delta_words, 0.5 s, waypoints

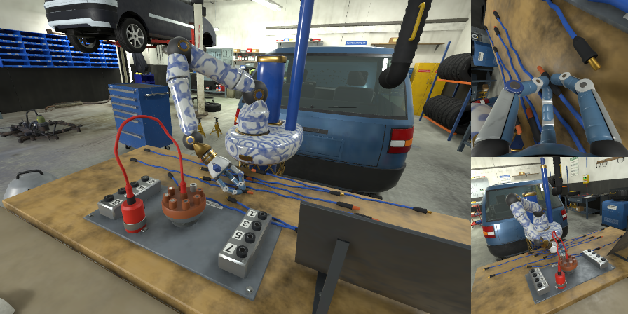R 32 417 674, 72 64 -26, -60 77 22, 6, tips 0 -10 145, 12 4 146, -11 2 145. Base. Camera 432, 1 39 92, 100 -3 0

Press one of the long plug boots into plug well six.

R up 21 tipaway 0 close 6t500511495i483493490m516496491 B500500500
